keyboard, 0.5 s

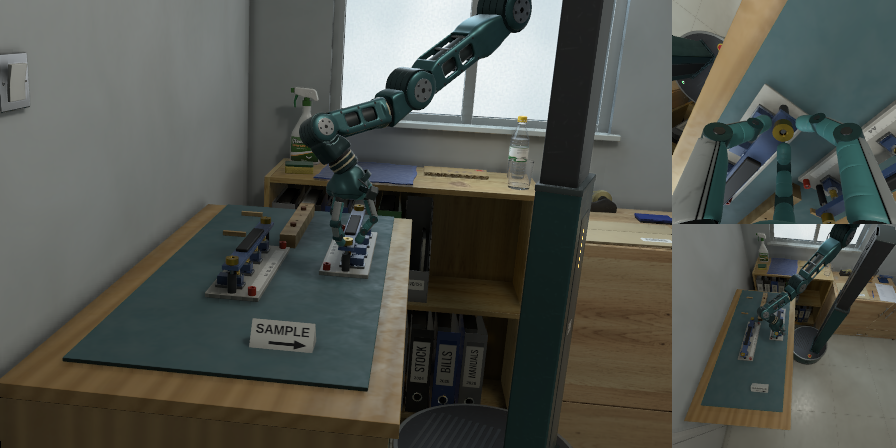R 45 460 1523, 1 100 1, -100 1 -1, 34, tips 0 -26 153, 22 13 152, -22 13 152. Base. Camera 1409, 1 27 96, 100 -5 0

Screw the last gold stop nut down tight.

> f2 x12 thumb 0 7 -1 index -5 -2 0 middle 6 -3 0
